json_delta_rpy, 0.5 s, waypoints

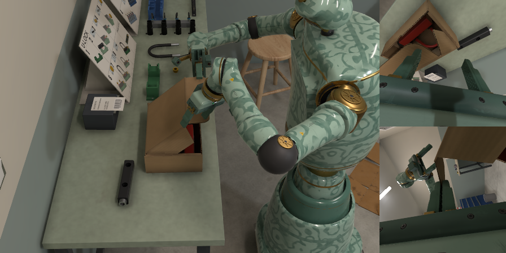R 456 -93 1052, 0 100 0, -5 0 -100, 2. L 478 162 1090, 39 -15 -91, 73 65 20, 77. Base. Camera 503 1275 2058, -1 -74 -67, -100 2 -1

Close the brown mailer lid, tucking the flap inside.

{"right": {"position": {"x": 1.9, "y": -0.3, "z": -39.2}, "rotation": {"roll": -0.2, "pitch": -37.2, "yaw": 0.2}, "grip": 0.00}, "left": {"position": {"x": 15.4, "y": -87.6, "z": -34.2}, "rotation": {"roll": 12.2, "pitch": 13.5, "yaw": -29.6}, "grip": 0.89}}
